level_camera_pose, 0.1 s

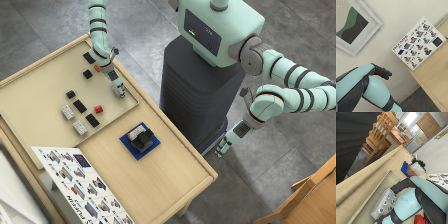R -127 1444 837, 0 100 0, 59 0 -80, 69, tips 13 -1 105, 18 80 107, 4 81 105. L 260 1035 418, 0 100 0, 72 0 69, 81, tips 13 10 103, 18 -89 104, 3 -90 105. Base. Camera 2324, 6 89 45, 100 -7 0
R468861459500600500559500420069t500500500i500500500m500500500 L565759354500600500572500569081t500500500i500500500m500500500 B500500500

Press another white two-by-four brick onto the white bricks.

R468862459500600500559500420065t500502500i500503499m500495500 L565759355
